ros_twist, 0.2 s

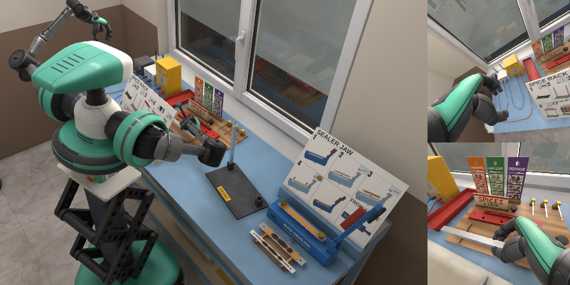R 542 28 68, 2 61 -79, 98 -19 -11, 11, tips 15 32 124, 24 57 126, 6 59 125, -10 40 59, -21 39 53. L 438 449 463, -1 1 -100, -100 0 1, 44, tips 15 -17 125, 24 -76 125, 6 -76 125, -10 -40 66, -21 -39 59. Base. Camera -627 -939 1317, 62 42 -66, 59 -81 4

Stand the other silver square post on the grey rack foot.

right_twist: {linear: {x: 0.002, y: -0.002, z: 0.010}, angular: {x: 0.00, y: 0.00, z: 0.00}}
right_gripper: {position: 0.000}
right_thumb: {thumb_x: 0.005, thumb_y: 0.025, thumb_z: -0.010}
right_index: {index_x: -0.001, index_y: -0.014, index_z: -0.005}
right_middle: {middle_x: 0.004, middle_y: -0.014, middle_z: -0.008}
right_ring: {ring_x: 0.000, ring_y: 0.000, ring_z: 0.000}
right_little: {little_x: -0.002, little_y: 0.006, little_z: -0.005}
left_twist: {linear: {x: 0.000, y: 0.000, z: 0.000}, angular: {x: 0.00, y: 0.00, z: 0.00}}
left_gripper: {position: 0.044}
left_thumb: {thumb_x: 0.000, thumb_y: 0.000, thumb_z: 0.000}
left_index: {index_x: 0.000, index_y: 0.000, index_z: 0.000}
left_middle: {middle_x: 0.000, middle_y: 0.000, middle_z: 0.000}
left_ring: {ring_x: 0.000, ring_y: 0.000, ring_z: 0.000}
left_little: {little_x: 0.000, little_y: 0.000, little_z: 0.000}
cmd_vel: {linear: {x: 0.000, y: 0.000}, angular: {z: 0.00}}
